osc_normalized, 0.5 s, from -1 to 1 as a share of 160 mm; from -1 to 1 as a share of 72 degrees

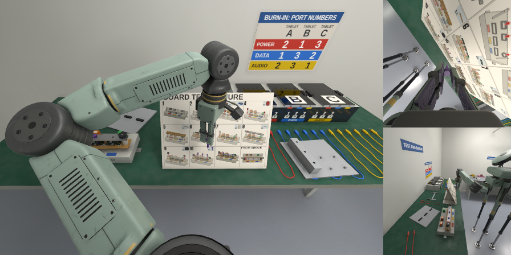R 602 -56 178, 1 2 -100, 85 -53 0, 14. Base. Head 0 41. Camera 240 0 536, 75 0 -66, 0 -100 0

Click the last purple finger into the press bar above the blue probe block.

[0.067, 0.740, 0.078, -0.003, -0.002, 0.010, 1.00, 0.000, 0.000, 0.000, 0.000, 0.000]
